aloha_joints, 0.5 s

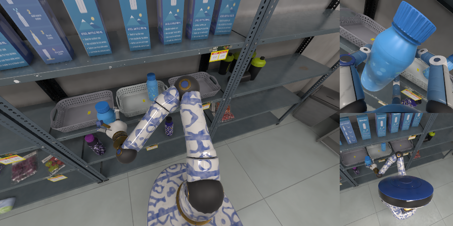R joints 17 60 75 140 25 -96 34, 502 271 506, 96 23 -16, 23 -97 -1, 87, tips 0 -62 146, 36 24 146, -43 25 147. Torso joints 450. Base. Camera 14 127 1016, 62 -21 -75, -32 -95 0
[0.290, 1.052, 1.307, 2.448, 0.435, -1.680, 0.596, 0.62, 0.000, -0.062, 0.146, 0.036, 0.024, 0.146, -0.043, 0.025, 0.147, 0.450, 0.000, 0.000, 0.000]

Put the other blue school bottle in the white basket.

[0.598, 0.938, 1.533, 2.360, 0.562, -1.434, 0.448, 0.51, 0.001, -0.041, 0.145, 0.025, 0.005, 0.142, -0.040, 0.017, 0.146, 0.450, 0.000, 0.000, 0.000]
